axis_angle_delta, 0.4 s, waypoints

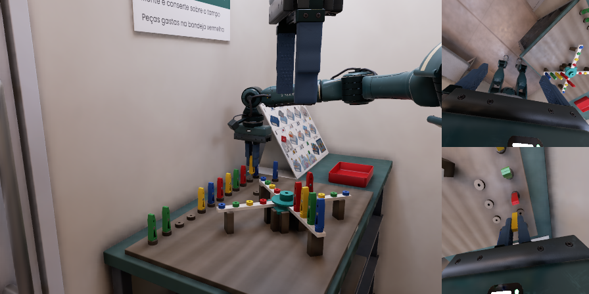R 410 -644 82, 0 -1 -100, 83 -56 1, 11. L 416 34 362, 0 0 -100, 0 -100 0, 110. Base. Camera 492 433 387, 2 -97 -23, -100 -1 -1

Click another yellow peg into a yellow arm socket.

right position: -7.5 14.0 3.8; rotation: 0.00 -0.01 -1.00 20.4; gripper: 0.0
left position: -0.1 0.0 0.0
base: 0.0 0.0 0.0
